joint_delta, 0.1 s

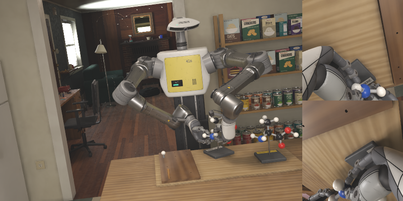R joints 76 25 -119 116 -17 -60 -56, 516 127 115, 74 67 9, -2 14 -99, 7, tips 17 41 133, 25 63 134, 7 64 134, -11 45 65. L joints 80 45 -90 77 126 -86 69, 577 165 138, -85 -42 -32, -25 -22 94, 11, tips 16 -35 134, 26 -62 135, 7 -63 135, -11 -46 60. Torso joints 814. Base. Camera 2174 164 648, -97 -18 -19, -16 98 -12

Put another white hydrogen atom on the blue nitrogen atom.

R495501497499494499501502t499500500i500501500m500500500r500500500 L477501510465539496473489t502479493i498511496m499512494r500500500 T503 B500500500
